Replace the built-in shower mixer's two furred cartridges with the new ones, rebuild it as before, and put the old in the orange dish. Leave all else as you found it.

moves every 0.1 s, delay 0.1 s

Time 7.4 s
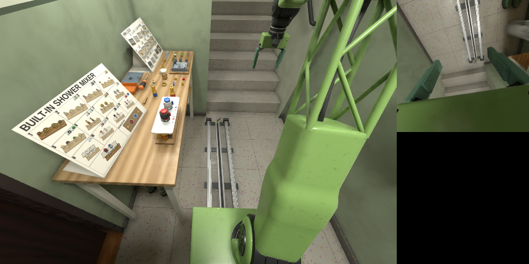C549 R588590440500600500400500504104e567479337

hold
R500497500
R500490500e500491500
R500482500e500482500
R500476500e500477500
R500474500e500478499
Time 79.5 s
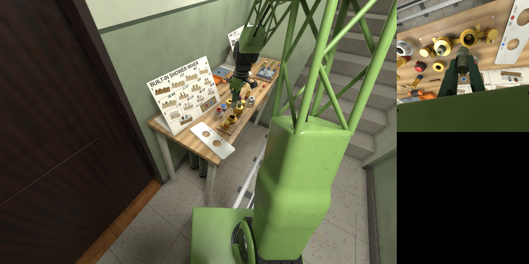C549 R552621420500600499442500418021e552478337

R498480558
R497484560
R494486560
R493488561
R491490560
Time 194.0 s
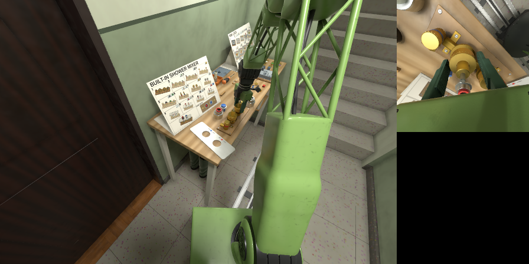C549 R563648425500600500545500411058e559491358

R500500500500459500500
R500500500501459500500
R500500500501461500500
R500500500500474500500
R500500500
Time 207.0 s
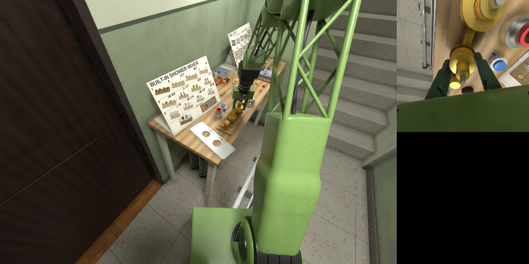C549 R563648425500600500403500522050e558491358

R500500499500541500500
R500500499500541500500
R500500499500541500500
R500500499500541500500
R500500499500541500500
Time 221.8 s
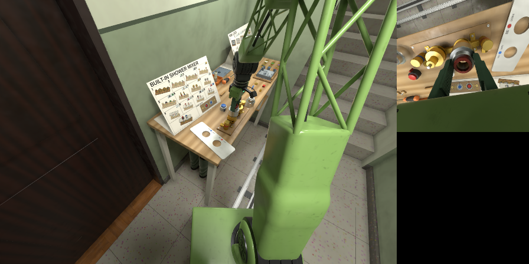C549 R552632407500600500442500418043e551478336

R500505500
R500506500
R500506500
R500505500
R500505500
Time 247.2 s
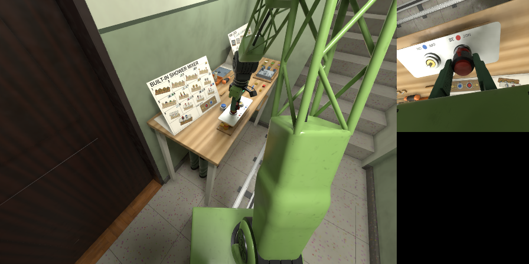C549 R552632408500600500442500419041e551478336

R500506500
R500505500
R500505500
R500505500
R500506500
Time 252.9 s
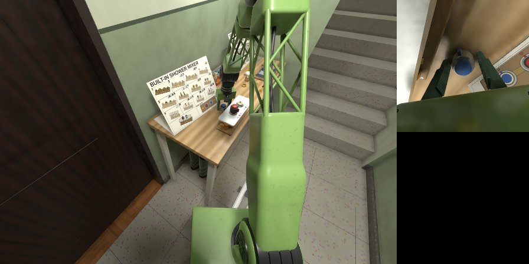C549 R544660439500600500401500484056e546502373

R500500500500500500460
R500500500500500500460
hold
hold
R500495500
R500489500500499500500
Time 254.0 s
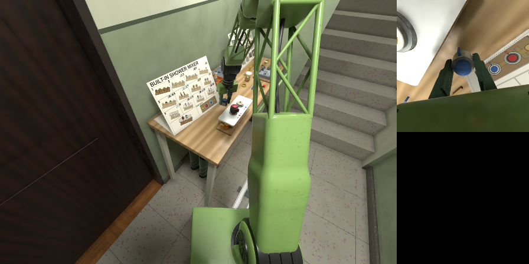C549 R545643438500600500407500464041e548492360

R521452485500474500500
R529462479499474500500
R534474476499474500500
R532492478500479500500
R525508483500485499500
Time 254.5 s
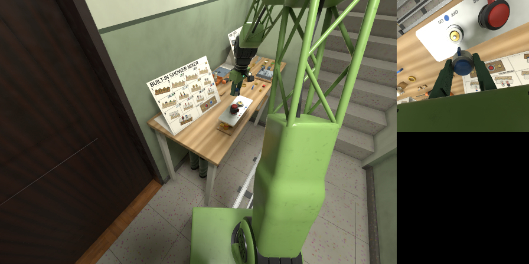C549 R559623428499600500434500425041e556481343

R513515491500492499500
R504514497
R500508499
hold
hold
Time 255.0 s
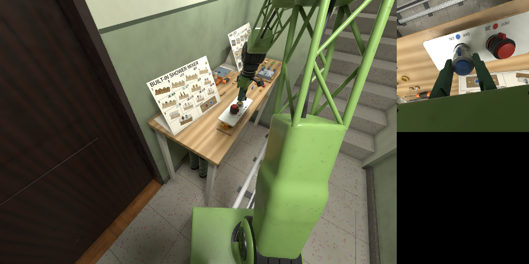C549 R564629425500600500442500419041e558482345

hold
R500501501
R500502501
R500504500
R500505499
R500506500
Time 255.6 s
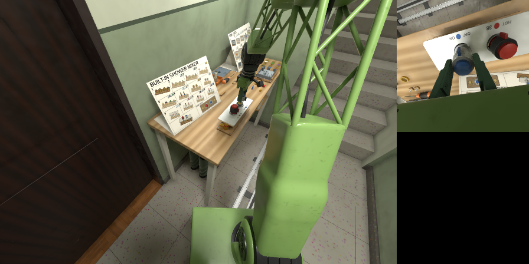C549 R564630425500600500442500419041e558483346

R500506500
R500505500
R500505500
R500505500
R500505500
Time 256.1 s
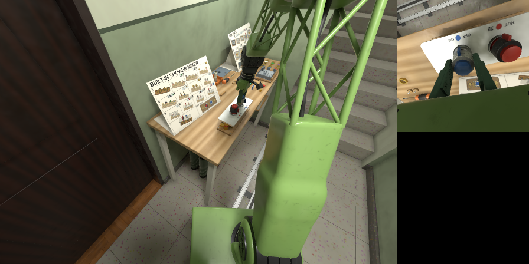C549 R564633425500600500442500419041e558484348

R500505500
R500505500
R500505500
R500505500
R500507500
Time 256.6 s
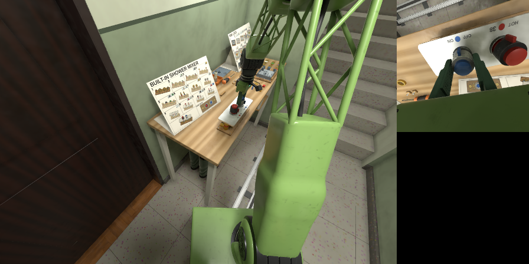C548 R564635425500600500442500419041e558485349

R500509500
hold
R500500500
hold
hold
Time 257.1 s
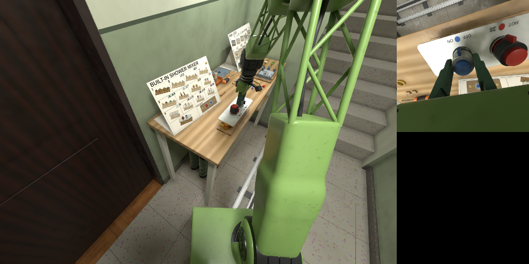C549 R563636425500600500442500419041e558485349

hold
hold
hold
R500500500500500500517
hold
hold
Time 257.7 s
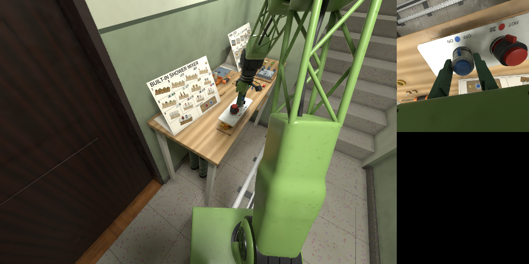C549 R563636425500600500442500419056e558485349

hold
R500497500
R500490500499500500500
R500482500
R500476500
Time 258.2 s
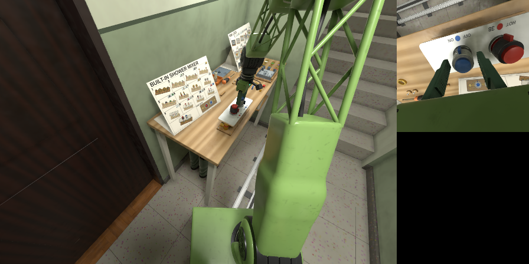C549 R563632425500600499442500419058e558484347

R502470499
R506466496
R509466494
R506475496
R502485499
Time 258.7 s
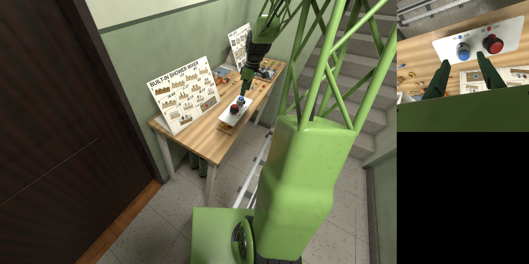C548 R566615423500600500442500419058e558478336

hold
hold
hold
hold
hold
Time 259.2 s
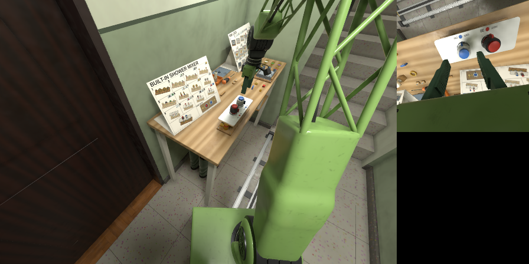C549 R566614423500600499442500419058e558477335

hold
hold
hold
hold
hold
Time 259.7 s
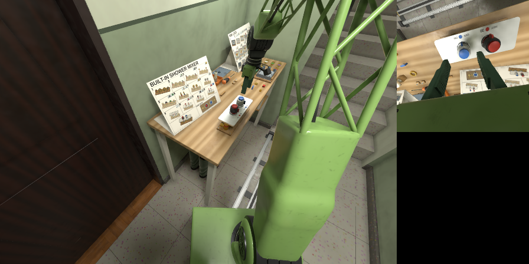C549 R566614423500600499442500419058e558477335

done
